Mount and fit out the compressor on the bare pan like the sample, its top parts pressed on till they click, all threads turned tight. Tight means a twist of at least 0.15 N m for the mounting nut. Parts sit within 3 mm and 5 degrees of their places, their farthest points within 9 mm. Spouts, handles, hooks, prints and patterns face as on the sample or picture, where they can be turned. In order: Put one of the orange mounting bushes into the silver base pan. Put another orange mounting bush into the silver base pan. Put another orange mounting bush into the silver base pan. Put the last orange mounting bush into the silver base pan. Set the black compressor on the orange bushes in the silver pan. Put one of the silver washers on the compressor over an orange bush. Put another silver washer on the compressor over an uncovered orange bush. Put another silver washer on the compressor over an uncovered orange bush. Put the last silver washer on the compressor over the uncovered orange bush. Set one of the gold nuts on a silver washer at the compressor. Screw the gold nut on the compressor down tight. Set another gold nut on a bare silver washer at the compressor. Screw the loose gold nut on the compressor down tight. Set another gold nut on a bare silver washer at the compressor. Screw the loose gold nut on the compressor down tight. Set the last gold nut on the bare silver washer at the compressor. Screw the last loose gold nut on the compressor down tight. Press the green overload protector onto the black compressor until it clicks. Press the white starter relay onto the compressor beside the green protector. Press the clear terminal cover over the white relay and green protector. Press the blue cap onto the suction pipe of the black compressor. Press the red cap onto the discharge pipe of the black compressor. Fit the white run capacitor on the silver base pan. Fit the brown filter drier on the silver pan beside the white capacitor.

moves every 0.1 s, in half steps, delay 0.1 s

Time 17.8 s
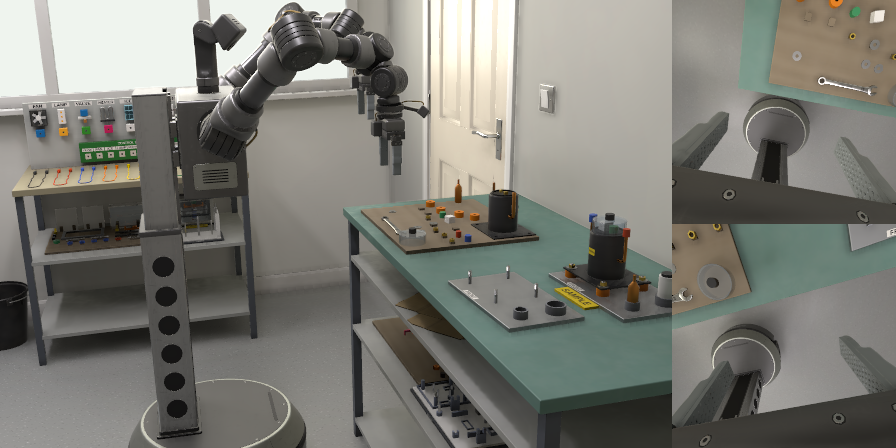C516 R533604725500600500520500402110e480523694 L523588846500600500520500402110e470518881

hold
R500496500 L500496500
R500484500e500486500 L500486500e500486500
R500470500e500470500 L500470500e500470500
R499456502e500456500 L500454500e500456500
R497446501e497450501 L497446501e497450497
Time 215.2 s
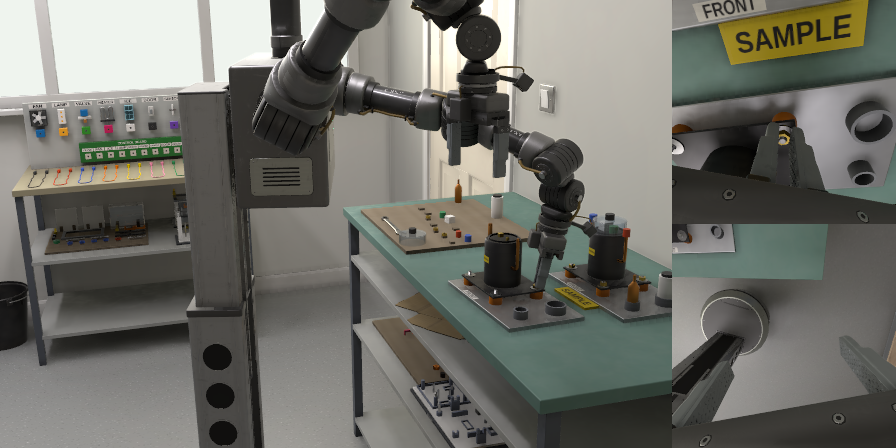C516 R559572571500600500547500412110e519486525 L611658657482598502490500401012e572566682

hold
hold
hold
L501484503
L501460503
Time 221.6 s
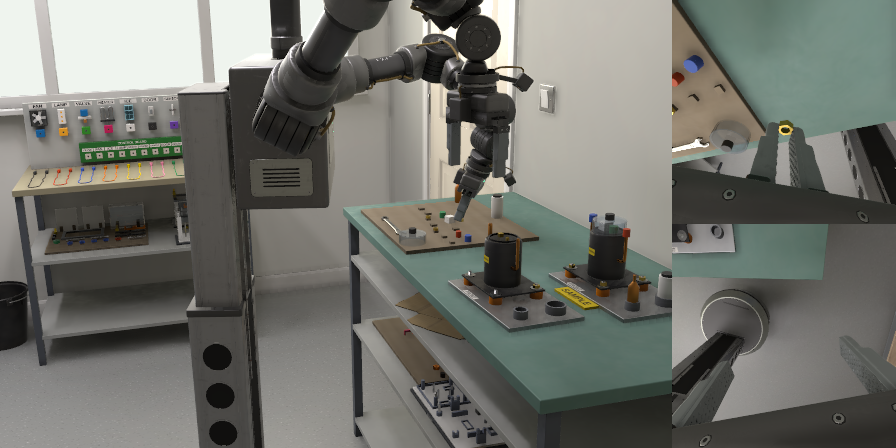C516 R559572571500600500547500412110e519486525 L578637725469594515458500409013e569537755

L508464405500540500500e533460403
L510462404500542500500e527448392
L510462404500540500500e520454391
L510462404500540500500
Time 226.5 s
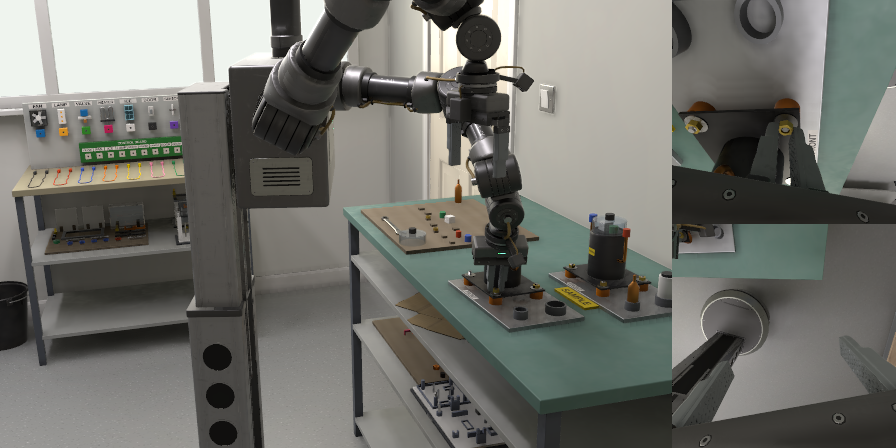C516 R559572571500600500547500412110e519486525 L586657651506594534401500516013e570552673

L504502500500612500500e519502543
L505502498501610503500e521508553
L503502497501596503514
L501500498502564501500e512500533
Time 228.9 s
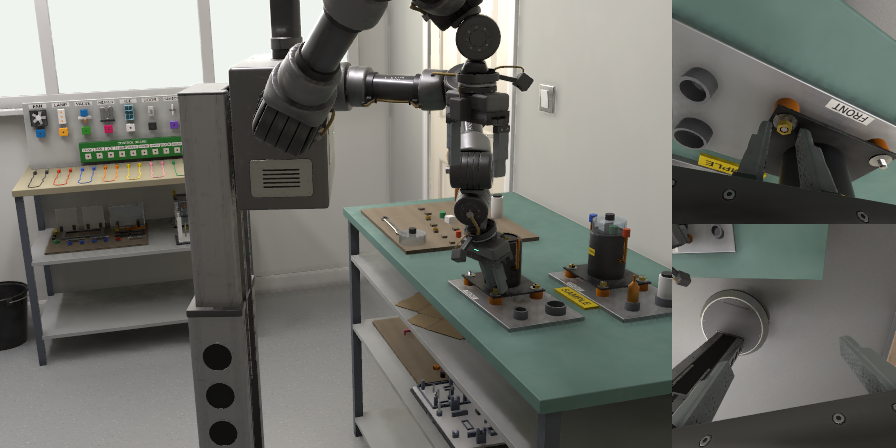C516 R559572571500600500547500412110e518486525 L587657651527594521438500578027e573555681

L494500504500384500500e484514456
L495500502500398500500e484502465
L496500500500420500483
L495500502500450500500
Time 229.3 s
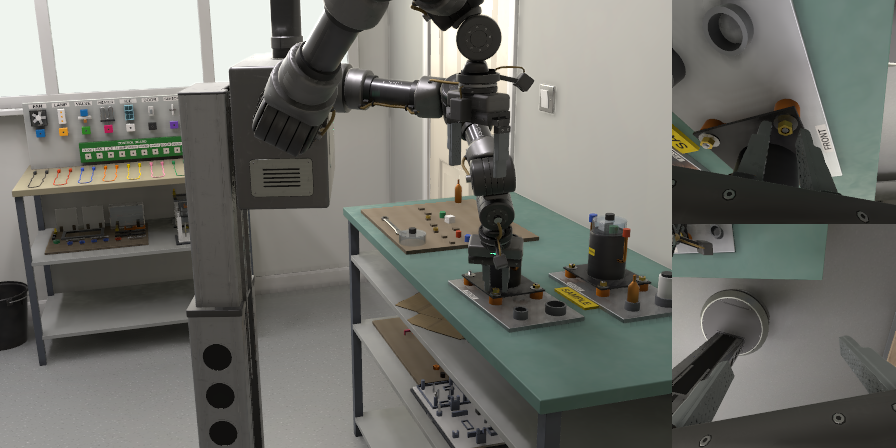C516 R559572571500600500547500412110e519486525 L586657651505594534401500516027e570557675

L499500502500486500500
L502500501500540500500
L504500502500588500500
L504500500500614500497
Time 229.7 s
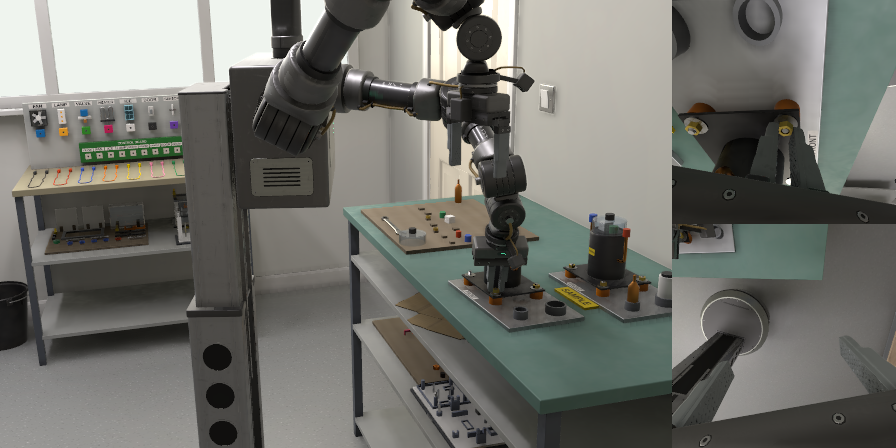C516 R559572571500600500547500412110e519486525 L586657651506594534402500519013e571556676

L505500498500616500497e513472530
L503500497499602502497e517488542
L503500499501582503514e516500544
L500500500502550501500
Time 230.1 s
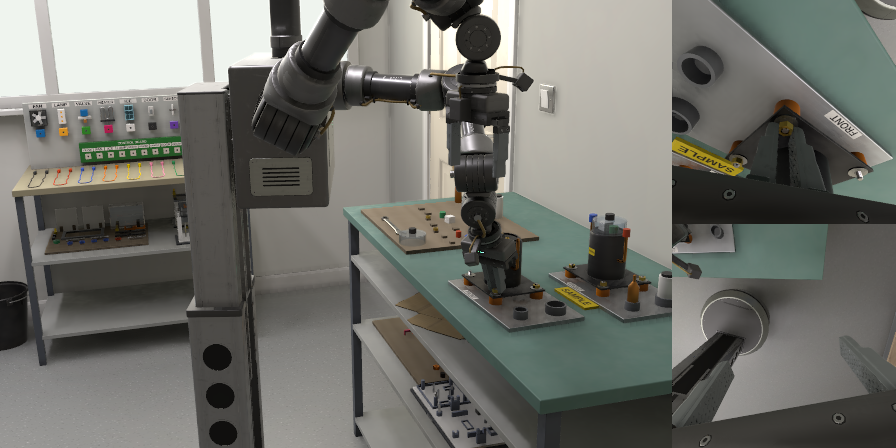C516 R559572571500600500547500412110e519486525 L587657650528594520441500581013e574552683

L499500502500514500500
L499500502500460500500
L497500503500412500500
L495500502500386500500e484532461
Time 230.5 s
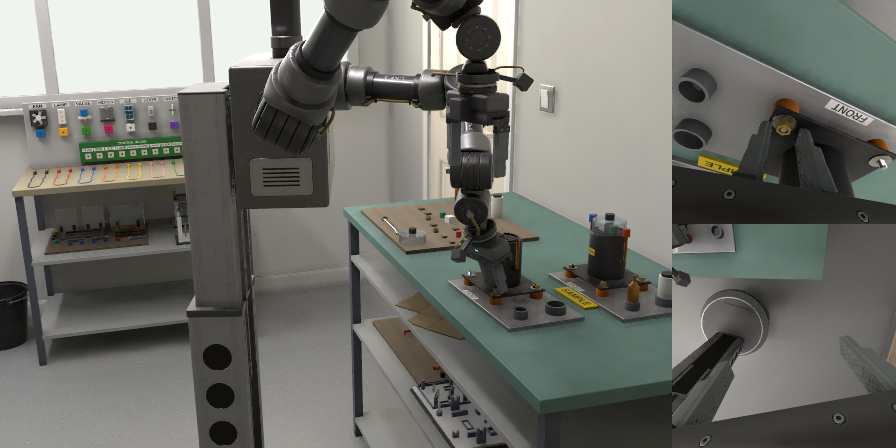C516 R559572571500600500547500412110e518486525 L587657651527594521438500579027e573555682

L494500504502384501500e481512457
L495500502502398501500e483502458
L496498500501418498483
L496498500500450500500
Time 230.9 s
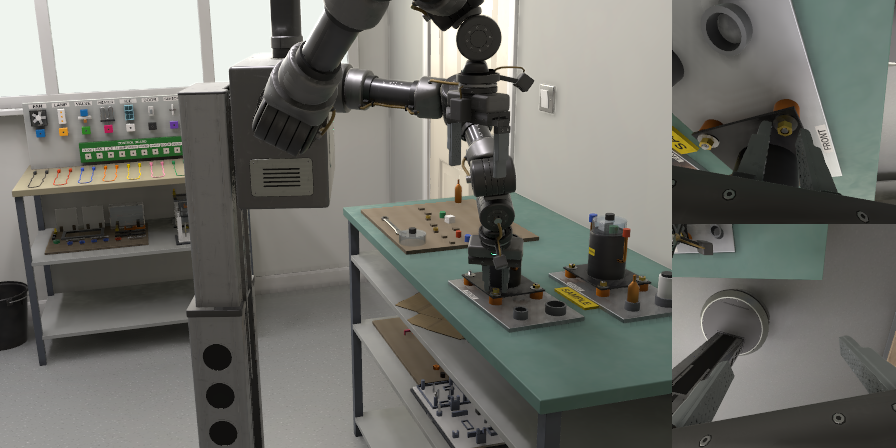C516 R559572571500600500547500412110e518486525 L586657651505594535401500515027e570557675

L497500501500478500500
hold
L499500502
hold
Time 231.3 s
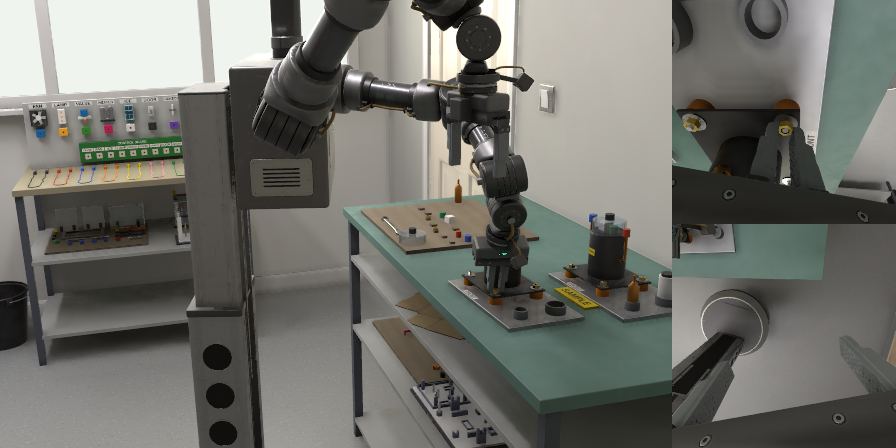C516 R560572571500600500547500412110e518486525 L586657651500594535400500499013e570558674

L499500502500502500497
L499500502500502500497
L499500502500500500497
L499500502500500500506
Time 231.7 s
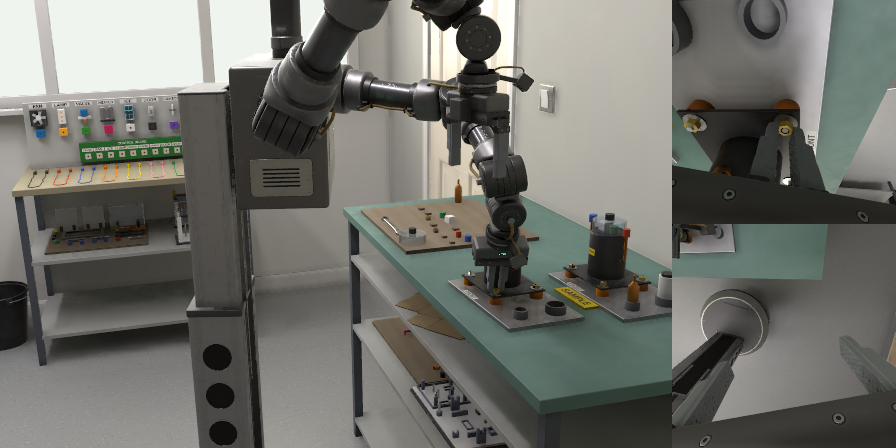C516 R559572571500600500547500412110e518486525 L586657651500594535400500500013e570558675

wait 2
L502500501500546500500
L504500500500592500500
L506500501499618502500
L504500500499614502500e515474530
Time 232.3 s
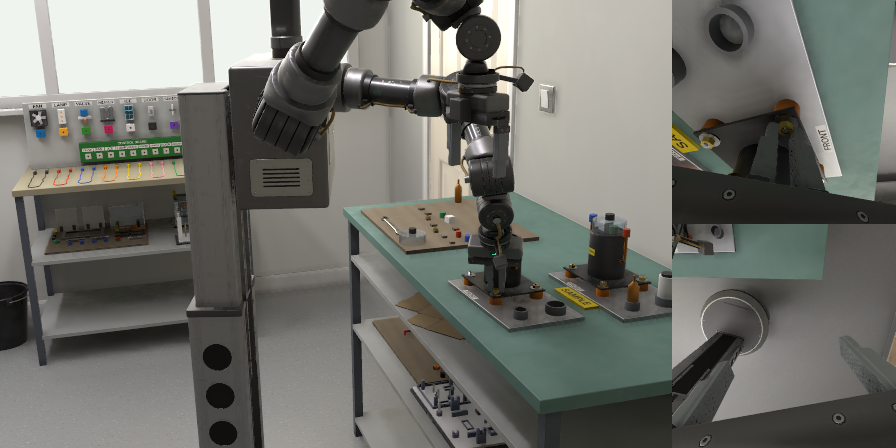C516 R559572571500600500547500412110e518486525 L587657651517594530413500548013e571554677

L503500499501600503500e517496542
L503500499502580501514
L500500500502548501500
L500500500500514500500
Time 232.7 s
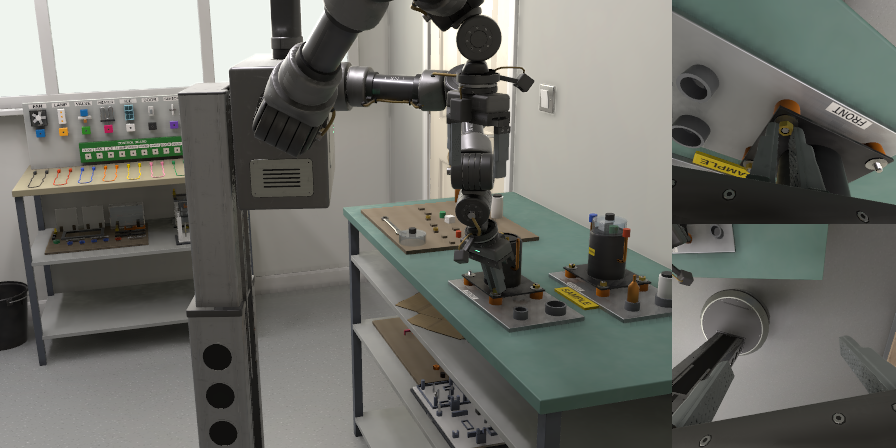C516 R560572571500600500547500412110e518486525 L587657651531594517452500588017e574552684

L499500502499460502500
L497500503500412500500
L494500504502386501500
L492500503502384501500e482520460
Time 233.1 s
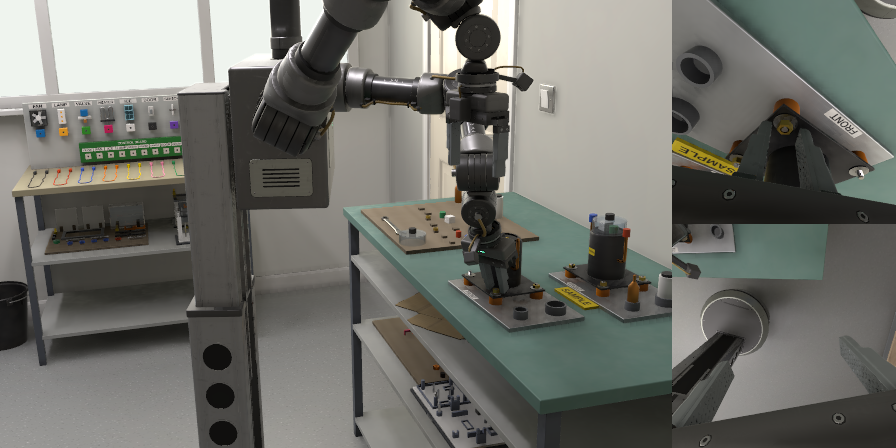C516 R559572571500600500547500412110e518486525 L587657651519594528417500556027e572557680

L495500502500398500500e484500465
L497498501501420498483
L497500501500452500500
L497500501500486500500
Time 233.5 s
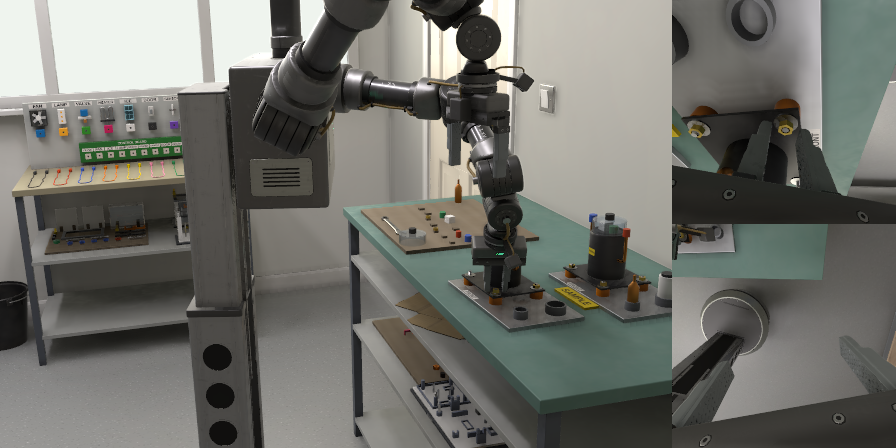C516 R559572571500600500547500412110e518486525 L586657651501594535400500502013e570558675

L502500501500540500500
L504500500500588500500e505464504
L504500500500614500497e511466515
L505500498500618500497e515476537
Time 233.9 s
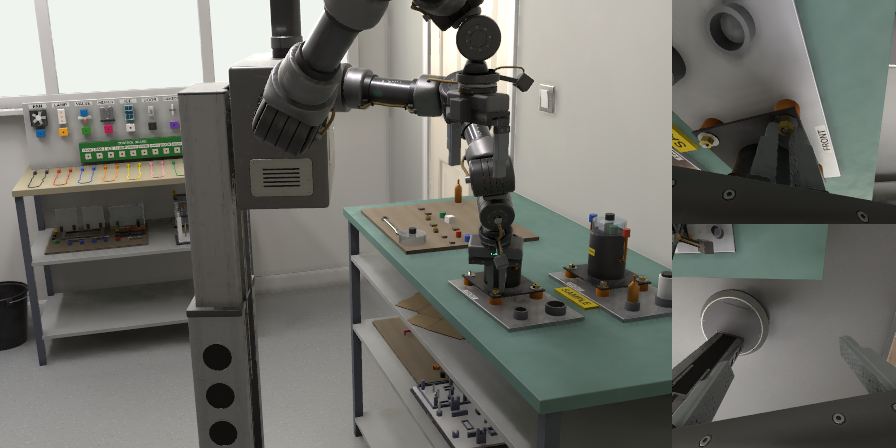C516 R559572571500600500547500412110e518486525 L587657651517594531412500547013e571554676

L503500497501604503497e518496545
L501500498501582503514
L500500500499548502500
L500500500500514500500
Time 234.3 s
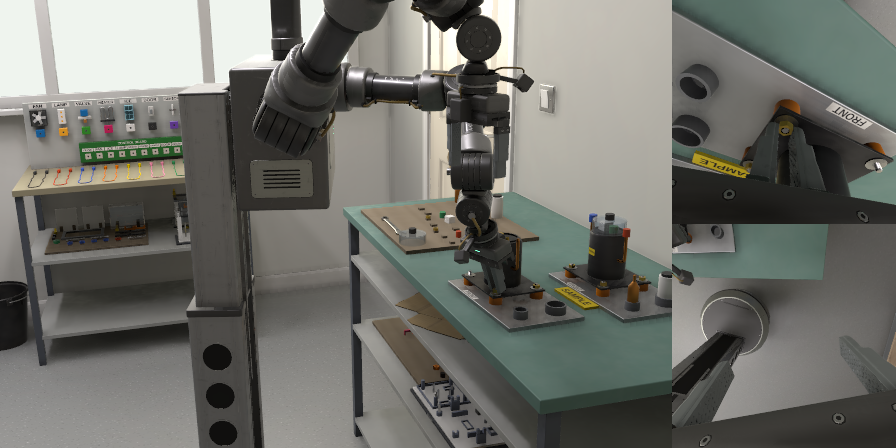C516 R559572571500600500547500412110e518486525 L587657651530594517452500588027e574552684

L499500502500460500500
L497500503500414500500
L496500505500388500500
L492500503502382501500e482522462
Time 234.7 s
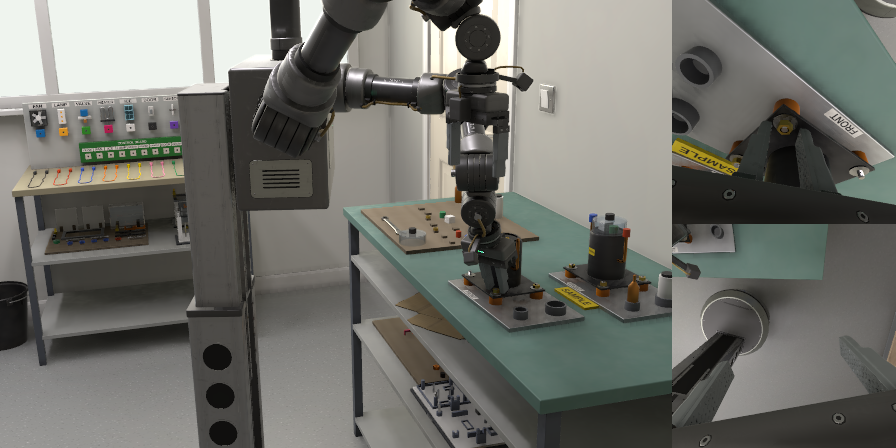C516 R559572571500600500547500412110e518486525 L587657651520594528418500557027e573557680

L493500501502398501500e482504462
L496498500501420498483
L497500501500452500500e496506489
L499500502500486500500
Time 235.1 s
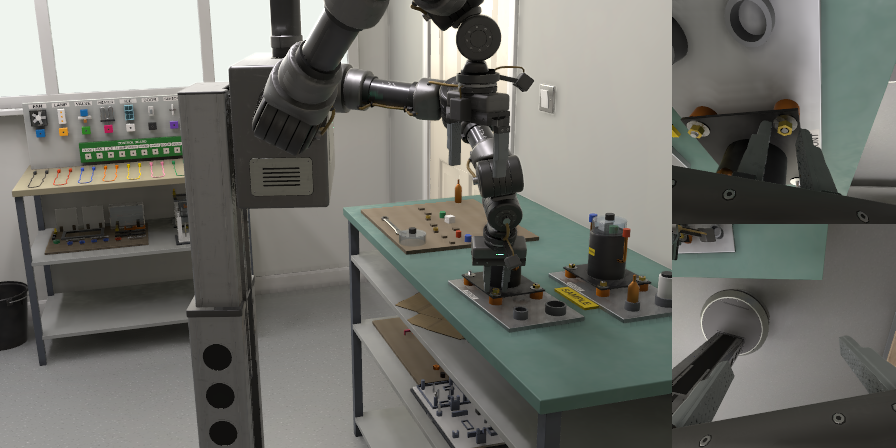C516 R559572571500600500547500412110e519486525 L586657651501594535400500502013e570558675

L502500501500540500500
L504500500500588500500
L504500500499614502497
L505500498499616502497e516476535
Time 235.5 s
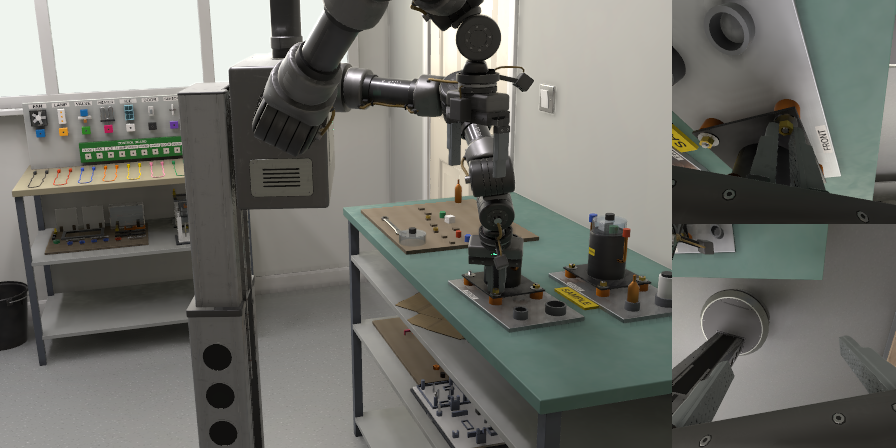C516 R559572571500600500547500412110e518486525 L587657651516594531412500547013e571554676

L503500497499604502497e519496547
L501500498500582500514
L501500498500550500500
L500500500502516501500
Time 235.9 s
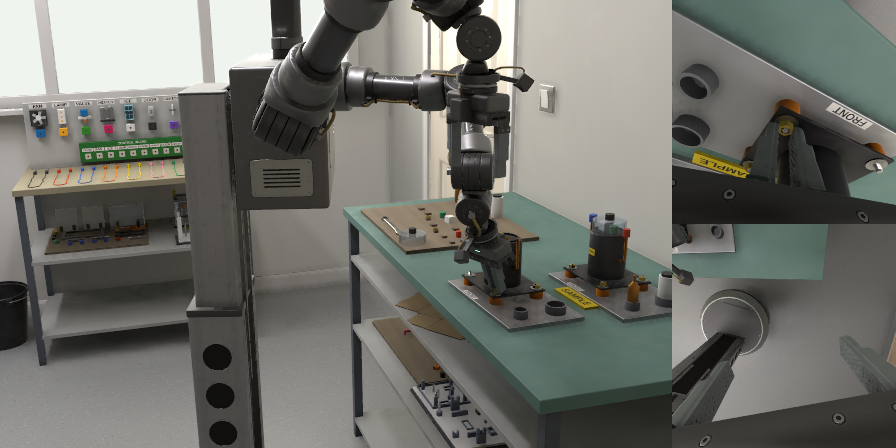C516 R560572571500600500547500412110e518486525 L587657651531594517452500588026e574552684

L497500501502460501500
L497500503500412500500
L496500505500386500500e486534468
L494500504500382500500e483516464
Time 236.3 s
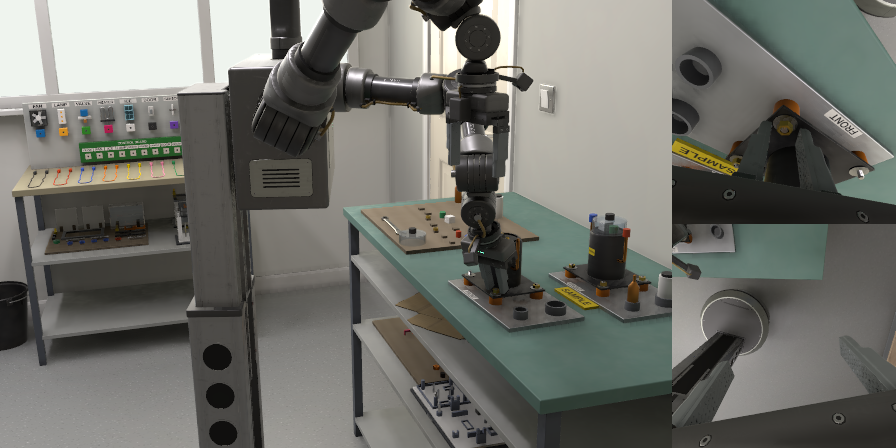C516 R559572571500600500547500412110e518486525 L587657651519594529417500556027e572557679

L492500503500398500500e485502463
L496500500500420500482
L497498501500452500500
L498500499500478500500
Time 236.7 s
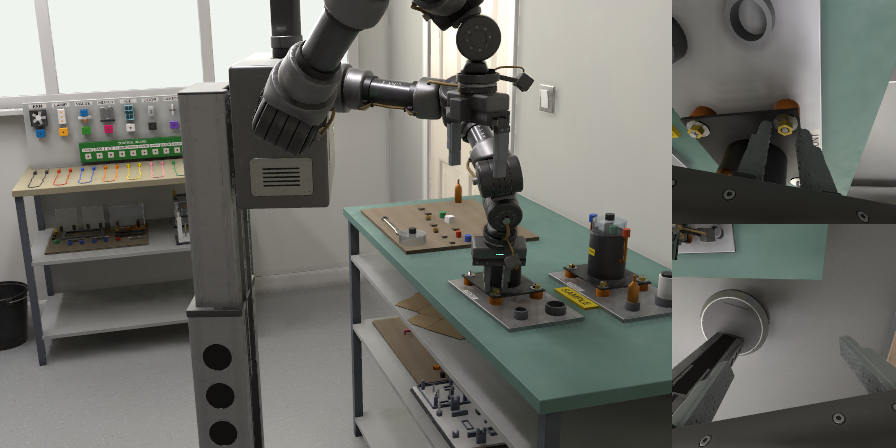C516 R559572571500600500547500412110e519486525 L586657651500594534400500502015e570558675

hold
hold
hold
L499500502
hold
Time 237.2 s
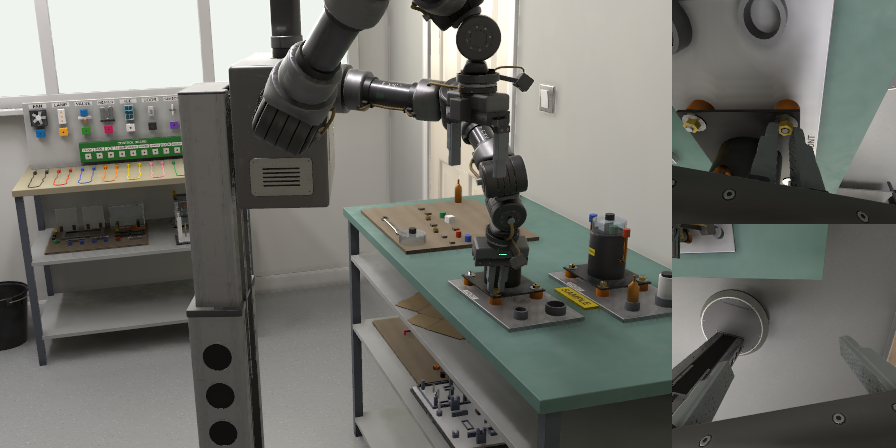C516 R559572571500600500547500412110e519486525 L586657651500594535400500500013e570558675

hold
L502500501500546500500
L504500500500592500500e504462506
L504500500500618500500e511464515
L505500498499616502500e516480533
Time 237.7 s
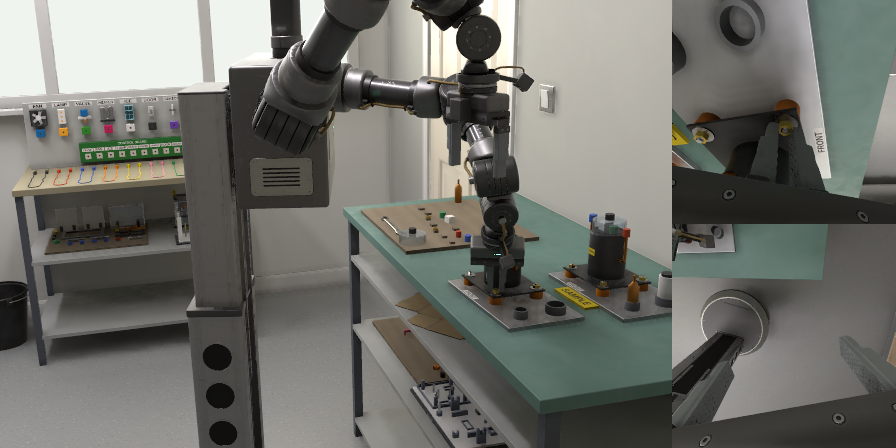C516 R559572571500600500547500412110e518486525 L587657651514594532408500539013e571553676

L503500497501602503500e518496545
L501500498501580503514
L500500500500550500500
L500500500500514500500
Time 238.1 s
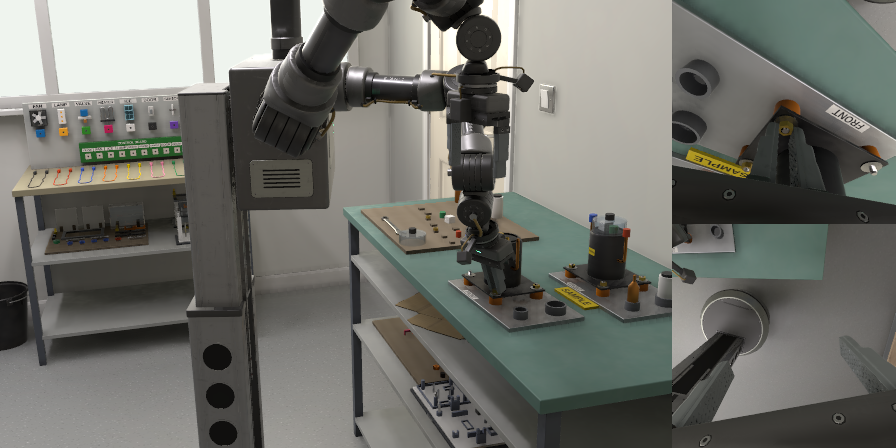C516 R560572571500600500547500412110e518486525 L587657651530594517450500587018e574552683

L499500502500460500500
L497500501499412502500
L495500502500386500500
L494500504502382501500e482524460
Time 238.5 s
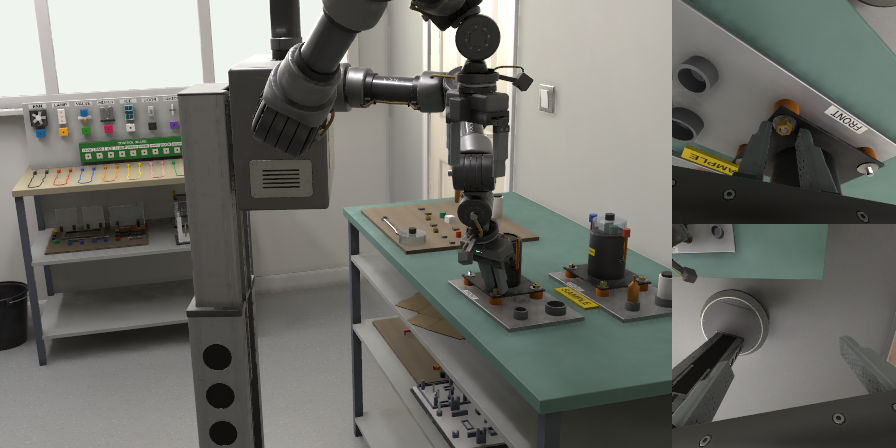C516 R559572571500600500547500412110e518486525 L587657651522594526424500565027e572557680

L494500504502398501500e483504462
L495498502500418500483
L496500500500452500500
L500500500500486500500
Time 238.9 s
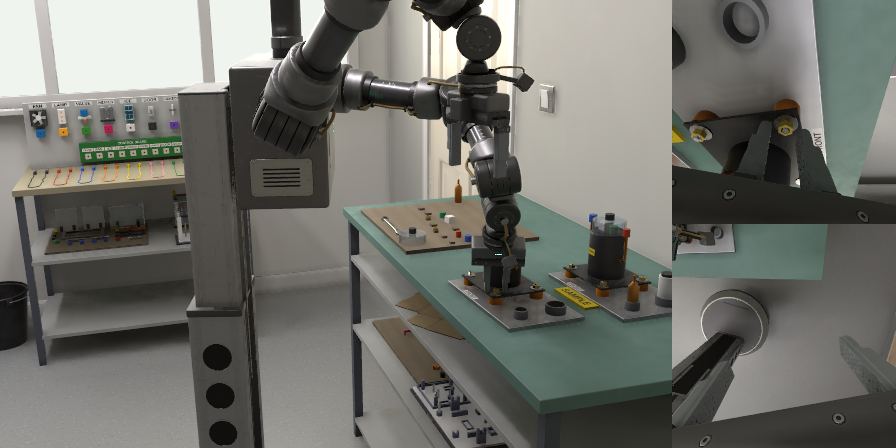C516 R559572571500600500547500412110e518486525 L586657651501594534400500504025e570559675

L504500502500540500500e502480496
L504500500500588500500
L504500500500616500500e509462519
L505500498500616500497e516480535
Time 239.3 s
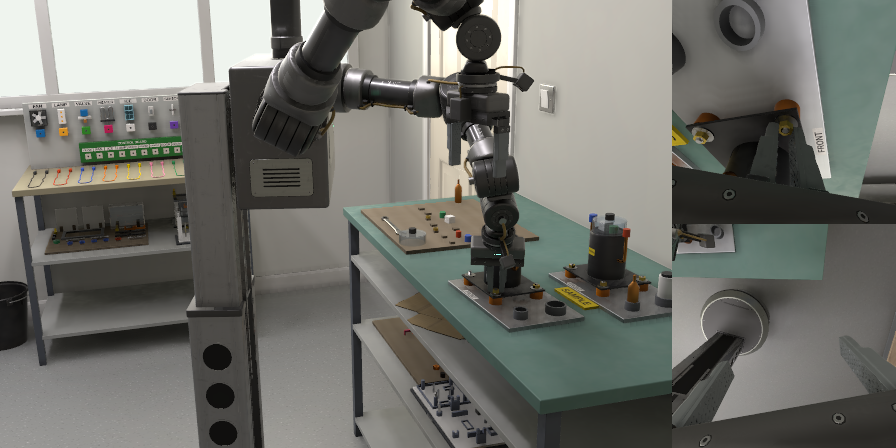C516 R559572571500600500547500412110e518486525 L587657651513594532407500538013e571554676

L503500497499604502497e519496547
L501500498499582502514
L501500498499550502500
L500500500502516501500
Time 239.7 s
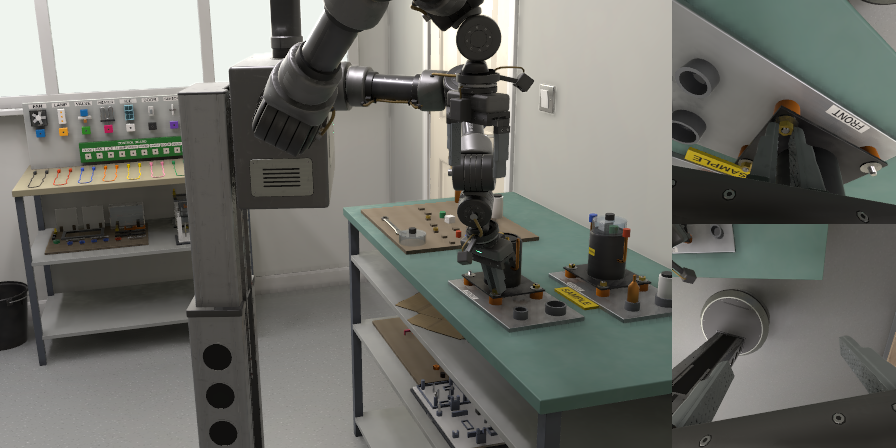C516 R560572571500600500547500412110e518486525 L587657650530594517450500586013e574552683

L499500502502462501500
L497500503500414500500
L494500504500386500500
L492500503500384500500e485526463
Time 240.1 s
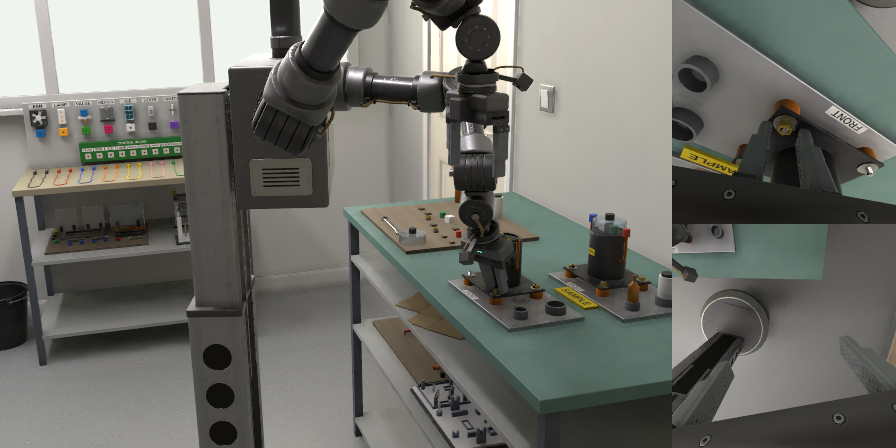C516 R559572571500600500547500412110e518486525 L587657651522594526424500565027e572557680

L492500503500398500500e486506466
L495498502501418498483e489498476
L497498501500450500500
L500500500500486500500
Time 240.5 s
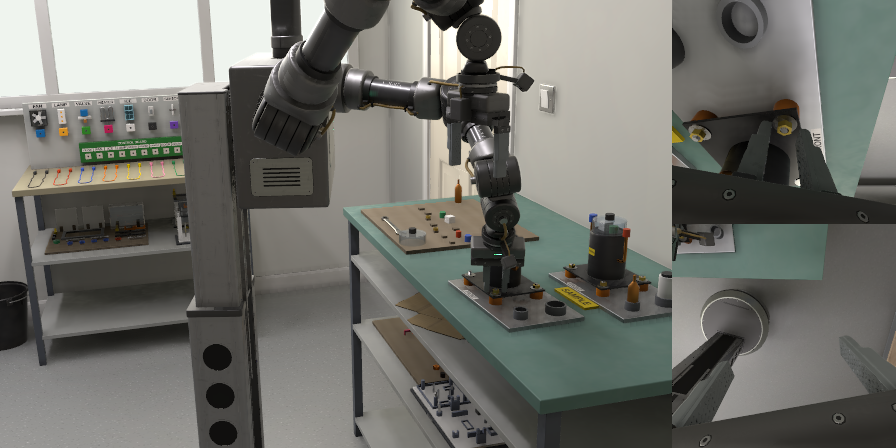C516 R559572571500600500547500412110e519486525 L586657651502594535400500504027e570558675

L504500500500540500500
L504500500500588500500
L504500500500616500500
L505500498500618500497e516484533
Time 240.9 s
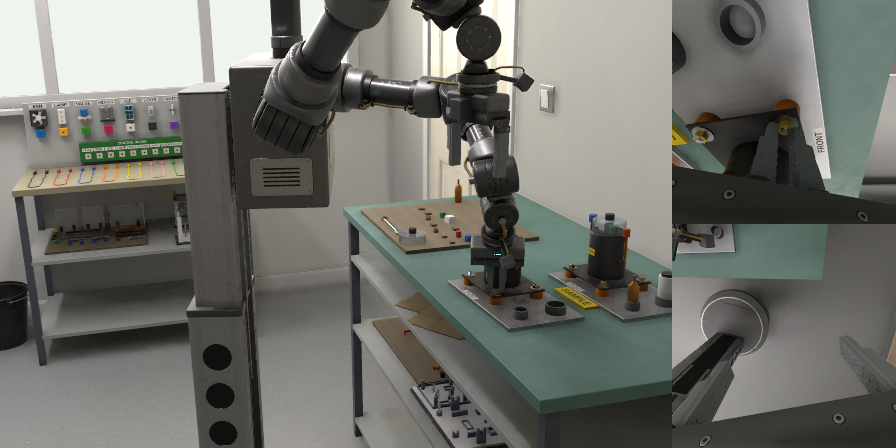C516 R559572571500600500547500412110e519486525 L587657651513594532407500538013e571554676

L503500497501602503497e517496542
L502500496501582503514
L501500498499550502500
L500500500500516500500
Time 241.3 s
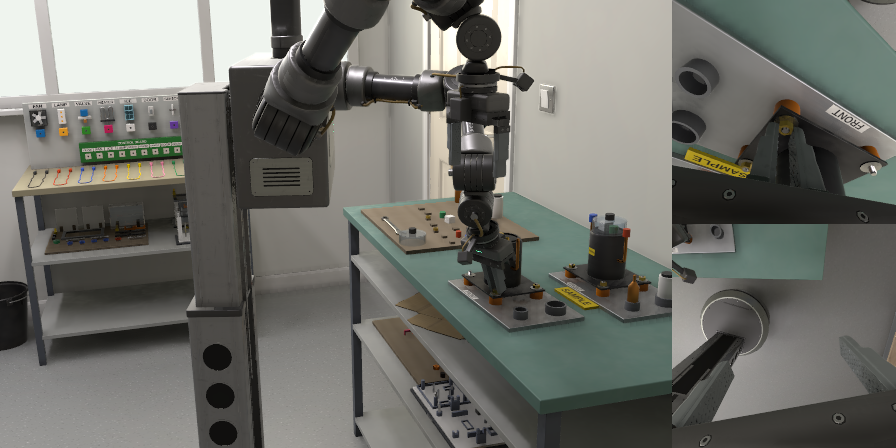C516 R560572571500600500547500412110e519486525 L587657650530594517450500587014e574552683

L499500502500460500500
L497500503500412500500
L494500504500386500500
L492500503502382501500e482524460
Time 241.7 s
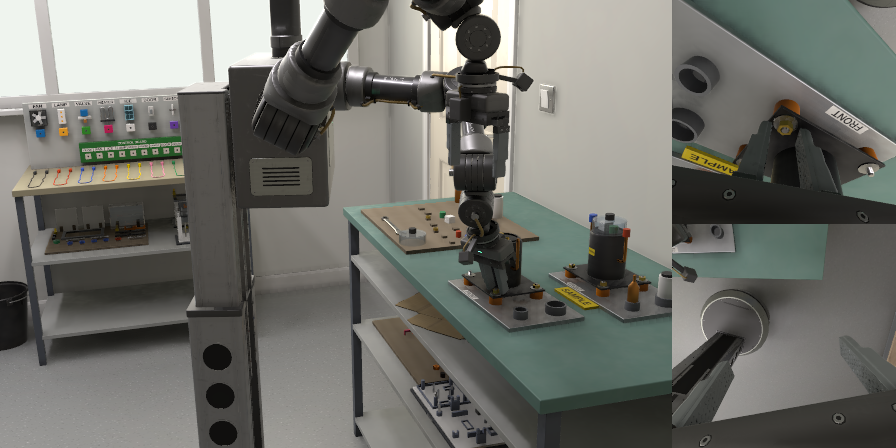C516 R559572571500600500547500412110e519486525 L587657651522594526424500564027e572557680

L492500503502400501500e484504461
L496498500501420498483e488496471
L497498501501452498500
L499500502500478500500
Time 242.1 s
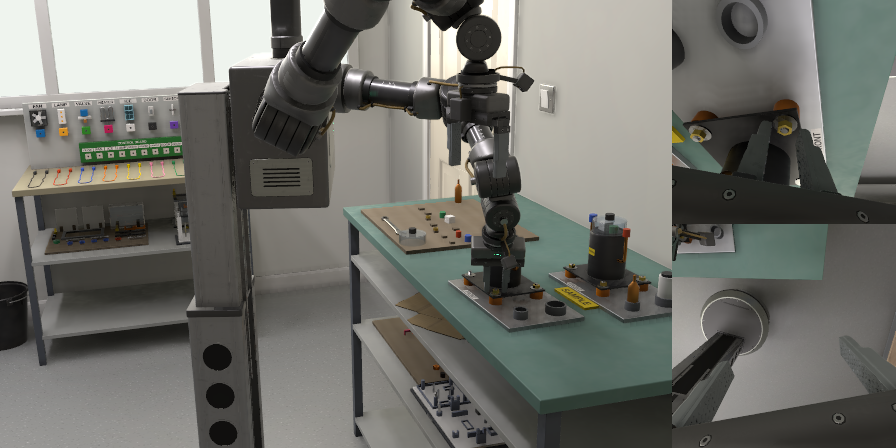C516 R559572571500600500547500412110e518486525 L586657651502594535400500505027e570558674

hold
hold
L500500500500500500500
L500500500500500500497
L500500500500500500497
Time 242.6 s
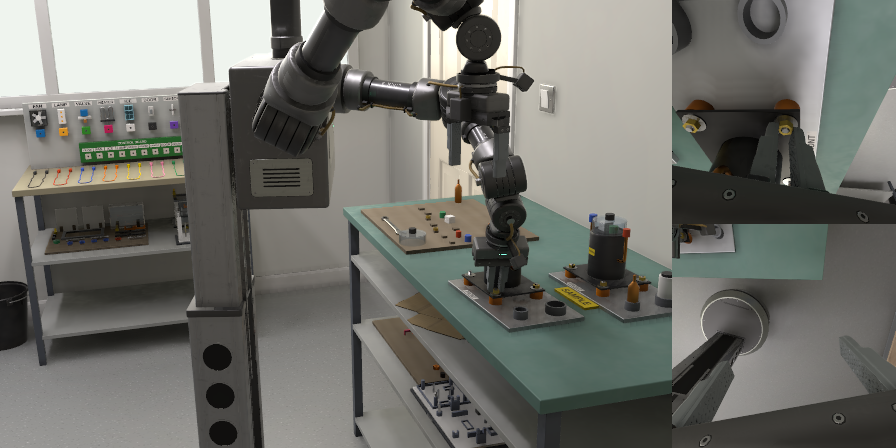C516 R559572571500600500547500412110e518486525 L586657651500594535400500499013e570558674

L500500500500500500497
L500500500500500500506
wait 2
L502500501500546500500
L504500500500592500500
L504500500500618500500
L503500497499614502500e517484542
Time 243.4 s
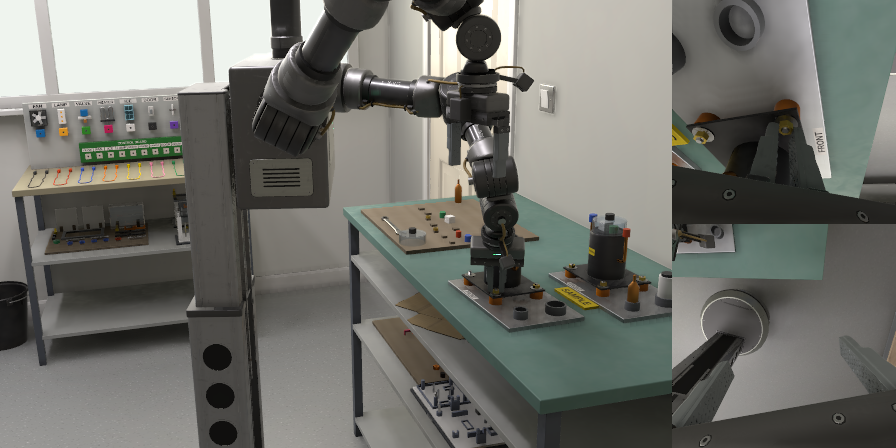C516 R559572571500600500547500412110e518486525 L587657651514594532408500538013e571553676

L503500497499602502500e520500550
L501500498501582503514
L501500498501550503500
L500500500501514503500e504506515
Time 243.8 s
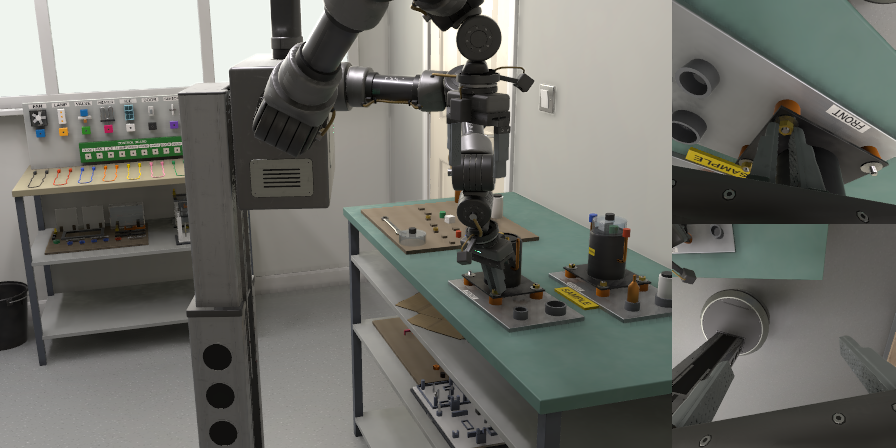C516 R560572571500600500547500412110e518486525 L587657651530594517450500587020e574552683

L499500502500460500500
L497502503500412500500
L494502504500386500500e484532461
L494500504500382500500e483512458
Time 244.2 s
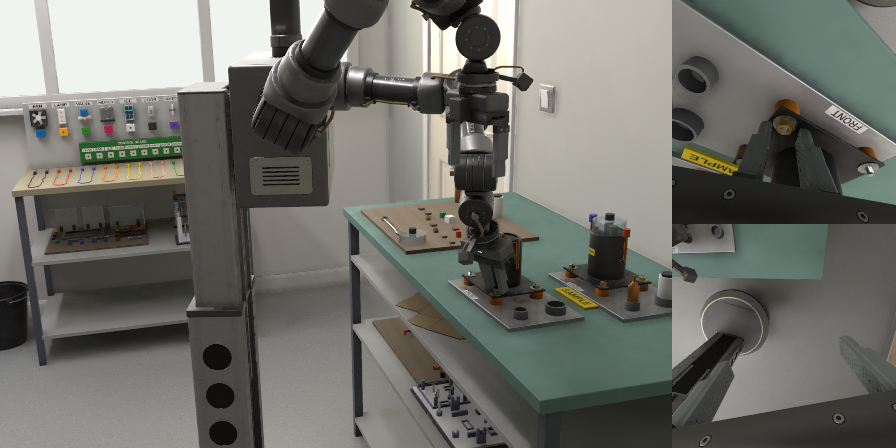C516 R559572571500600500547500412110e519486525 L587657651522594526424500565027e572558680

L492498503501396498500e485496459
L496498500501418498483
L497498501500450500500
L499500502500486500500e499498493
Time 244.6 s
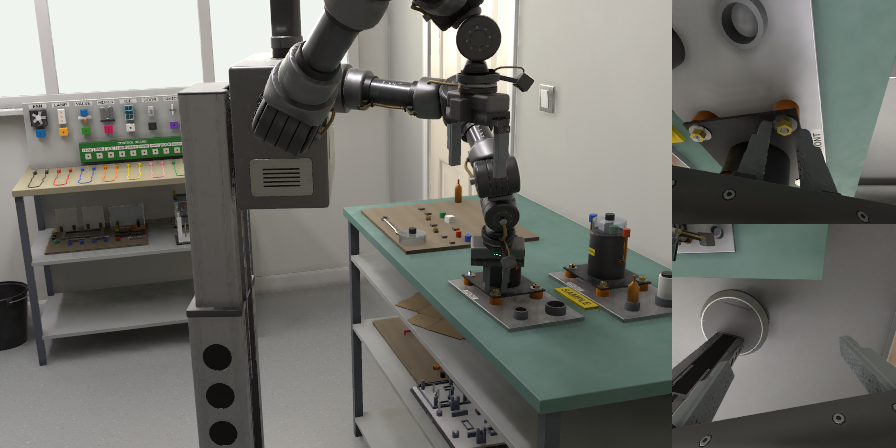C516 R559572571500600500547500412110e518486525 L586657651502594535400500505023e570558675

L504500502500540500500
L504500502500588500500
L504502500500614500500e510470517
L504502500501616503497e516486535
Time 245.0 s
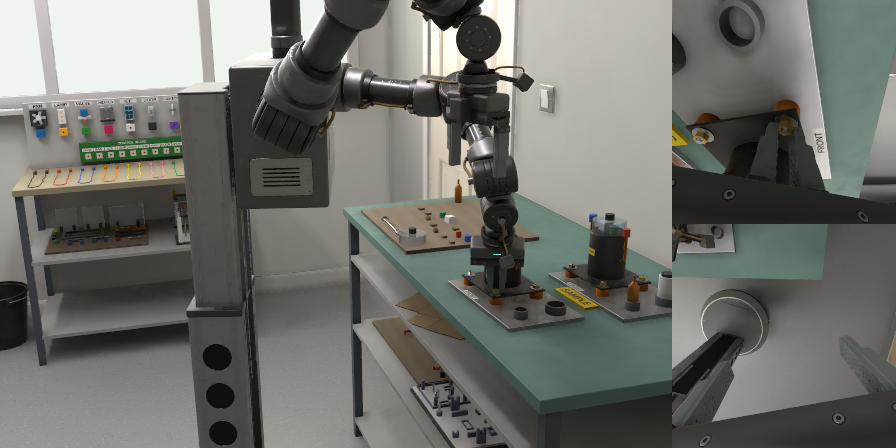C516 R559572571500600500547500412110e519486525 L587657651513594532407500538013e571553676

L503500497501604503497e518498545
L503500499499582502514e517504546
L500500500500552500500
L500500500500516500500
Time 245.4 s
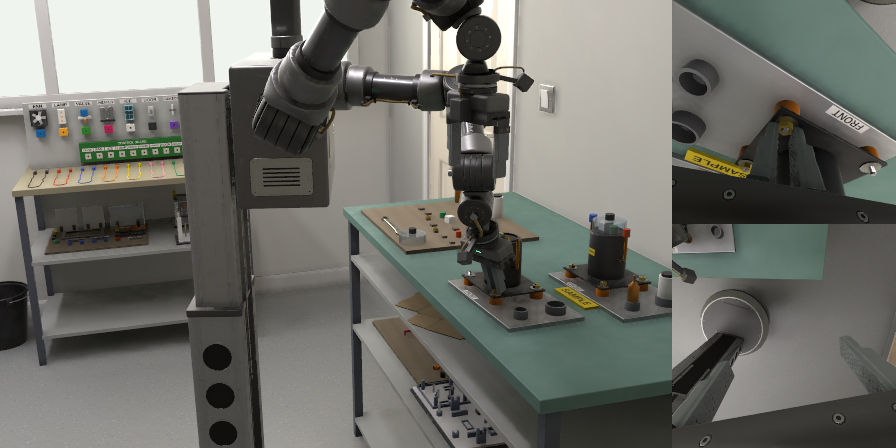C516 R560572571500600500547500412110e518486525 L587657651530594517450500586018e574553684

L498500499500460500500
L497500501500412500500
L494502504502386501500e482530460
L493500506502386501500e482510455
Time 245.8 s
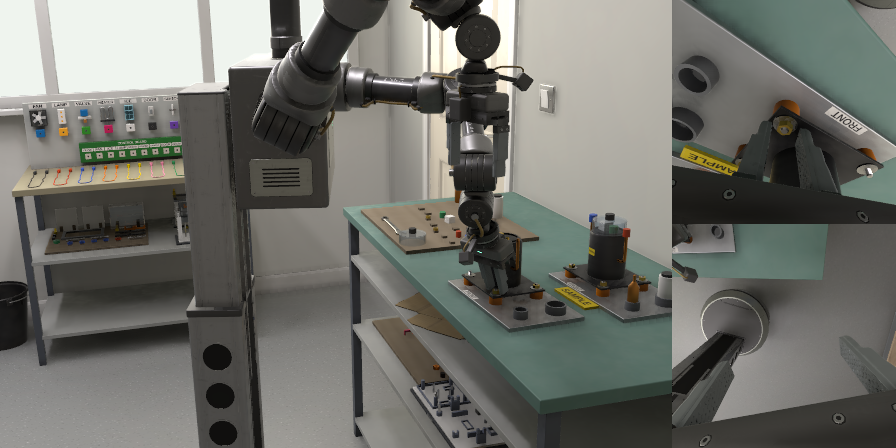C516 R559572571500600500547500412110e518486525 L587657651522594526424500565027e572557679

L494500504500398500500e486504466
L496498500501420498483
L497498501500450500500
L498500499500486500500e497496492
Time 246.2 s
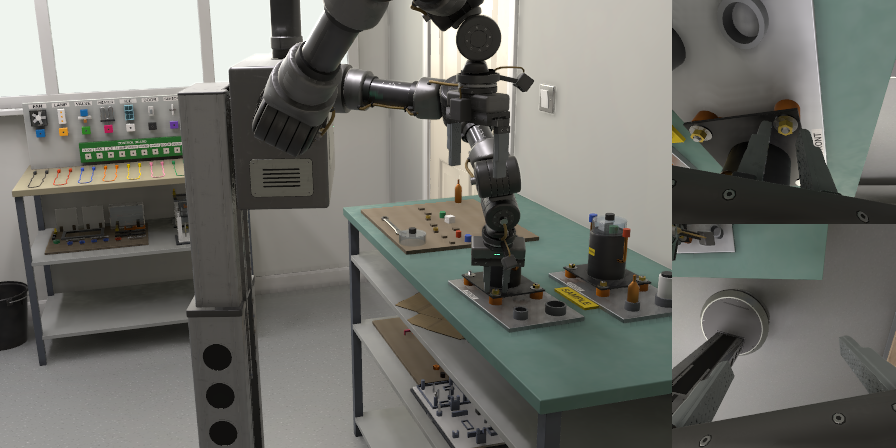C516 R559572571500600500547500412110e518486525 L586657651502594535400500505027e570559675

L504500502500540500500
L504500500500588500500
L505502498500614500500
L505502498499618502497e517482538
